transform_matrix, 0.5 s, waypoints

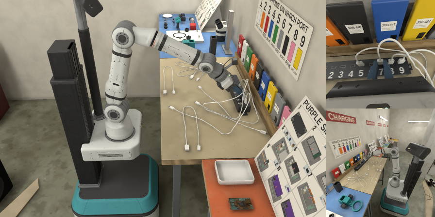R 653 -73 57, 74 -1 -67, 0 -100 2, 15. Base. Camera 280 -1175 772, 1 81 -59, 100 -2 -1
matrix: 0.674 -0.003 0.739 0.653 0.009 -1.000 -0.012 -0.073 0.739 0.015 -0.673 0.057; gripper: 0.015
base: 0.000 0.000 0.000

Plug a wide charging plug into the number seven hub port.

matrix: 0.691 -0.006 0.723 0.653 0.001 -1.000 -0.010 -0.073 0.723 0.007 -0.691 0.051; gripper: 0.000
base: 0.000 0.000 0.001
